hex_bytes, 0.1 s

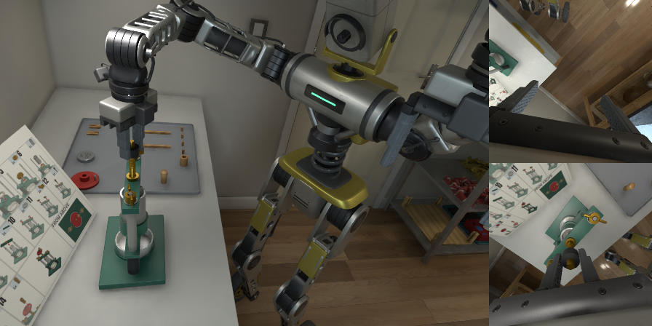R -169 412 579, 0 100 0, 41 0 91, 29. L 262 204 302, 0 100 0, 68 0 -73, 110. Base. Camera 739, 10 57 81, 99 -17 0

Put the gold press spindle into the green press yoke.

8008018058037F1A95CA3800800800800800800000800800800
